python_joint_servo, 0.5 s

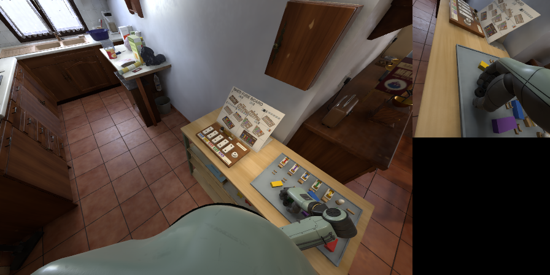R joints 57 12 104 38 -104 -66, 430 -307 848, 0 0 -100, 93 38 0, 37, tips 19 28 149, 31 84 150, 8 84 150, -14 49 80. Torso joints 637. Base. Camera 103 25 1614, 62 21 -76, 32 -95 0
arm.servo_j([0.991, 0.208, 1.815, 0.657, -1.819, -1.144])
arm.gripper.move(0.037)
arm.move_thumb(0.019, 0.028, 0.149)
arm.move_index(0.031, 0.084, 0.150)
arm.move_middle(0.008, 0.084, 0.150)
arm.move_ring(-0.014, 0.049, 0.080)
torso.move(0.637)
base.move(0.000, 0.000, 0.000)

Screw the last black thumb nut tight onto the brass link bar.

arm.gripper.move(0.023)
arm.move_thumb(0.019, 0.037, 0.149)
arm.move_index(0.031, 0.077, 0.150)
arm.move_middle(0.008, 0.077, 0.150)
